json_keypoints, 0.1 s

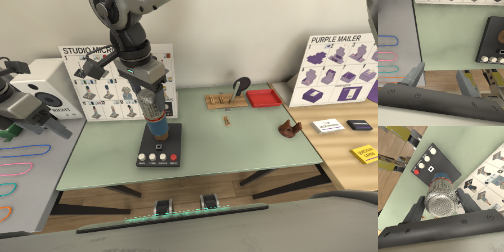R 392 76 216, -1 1 -100, 63 78 0, 74. L 330 340 191, 0 0 -100, -26 -97 0, 76. Base. Head -6 55. Camera 112 -8 476, 57 -6 -82, -11 -99 0
{"right": {"points": [392.8, 75.1, 336.4, 362.5, 39.4, 216.4, 421.3, 112.2, 216.4]}, "left": {"points": [329.5, 339.5, 311.4, 317.4, 293.6, 191.2, 342.4, 385.9, 191.5]}, "base": [0.0, 0.0, 0.000], "head": [-0.105, 0.960]}

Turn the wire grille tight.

{"right": {"points": [393.0, 75.6, 335.4, 383.9, 29.7, 215.4, 400.0, 121.9, 215.4]}, "left": {"points": [329.3, 339.5, 311.2, 317.3, 293.6, 191.0, 342.2, 385.8, 191.3]}}
